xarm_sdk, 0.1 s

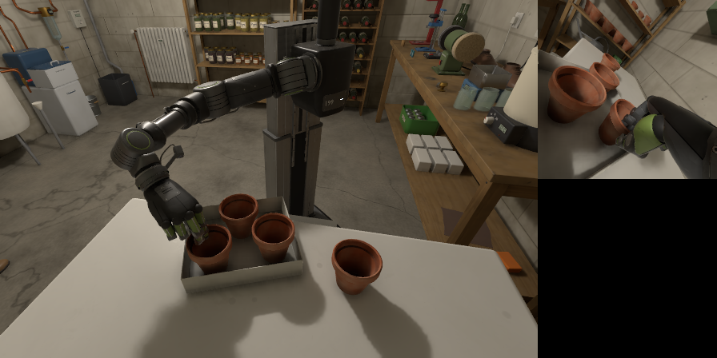R 347 -594 80, 21 6 -98, 94 25 22, 16, tips 16 34 113, 25 66 113, 7 67 114, -12 46 61, -26 44 56. Camera 742 -652 496, -68 41 -61, 53 85 -3
arm.set_servo_cartesian([347.0, -594.0, 79.8, 167.2, -0.2, 105.0])
arm.set_gripper_position(168)
arm.move_thumb(16.3, 33.5, 113.2)
arm.move_index(24.9, 65.5, 113.2)
arm.move_middle(6.8, 66.9, 114.5)
arm.move_ring(-11.6, 45.5, 61.5)
arm.move_little(-25.7, 44.0, 56.2)

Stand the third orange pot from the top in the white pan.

arm.set_servo_cartesian([347.0, -594.0, 80.1, 167.2, -0.2, 105.0])
arm.set_gripper_position(169)
arm.move_thumb(16.5, 33.8, 113.3)
arm.move_index(25.0, 66.2, 113.5)
arm.move_middle(7.3, 66.9, 113.9)
arm.move_ring(-11.6, 45.8, 63.5)
arm.move_little(-25.7, 43.9, 58.0)
